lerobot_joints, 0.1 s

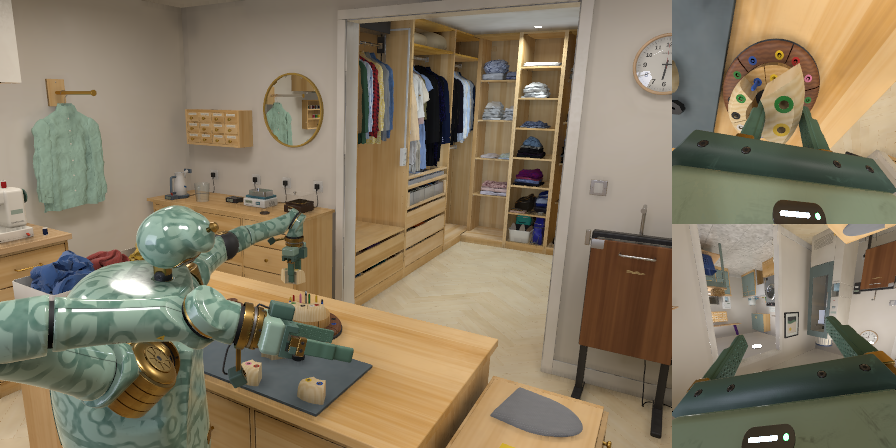R joints 53 140 -21 144 81 -22 58, 400 -354 1296, 96 6 -29, -12 97 -21, 110. L joints 111 79 -95 48 -134 121 80, 389 712 1037, 0 -1 -100, 47 88 -1, 42. Torso joints 313. Base. Camera 305 -1104 1671, 12 96 -23, 99 -13 1
{"right_j1.pos": 53.0, "right_j2.pos": 140.2, "right_j3.pos": -21.0, "right_j4.pos": 143.6, "right_j5.pos": 81.0, "right_j6.pos": -22.0, "right_j7.pos": 58.0, "right_grip.pos": 100, "left_j1.pos": 110.8, "left_j2.pos": 78.7, "left_j3.pos": -94.6, "left_j4.pos": 48.1, "left_j5.pos": -134.5, "left_j6.pos": 120.8, "left_j7.pos": 79.6, "left_grip.pos": 38, "t1.pos": 313.2, "forward.pos": 0.0, "left.pos": 0.0, "turn_left.pos": 0.0}

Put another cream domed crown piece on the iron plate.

{"right_j1.pos": 52.9, "right_j2.pos": 140.1, "right_j3.pos": -21.0, "right_j4.pos": 143.5, "right_j5.pos": 81.0, "right_j6.pos": -22.0, "right_j7.pos": 58.0, "right_grip.pos": 100, "left_j1.pos": 110.8, "left_j2.pos": 78.7, "left_j3.pos": -94.6, "left_j4.pos": 48.1, "left_j5.pos": -134.5, "left_j6.pos": 120.8, "left_j7.pos": 79.6, "left_grip.pos": 28, "t1.pos": 313.2, "forward.pos": -31.0, "left.pos": 27.8, "turn_left.pos": -4.1}
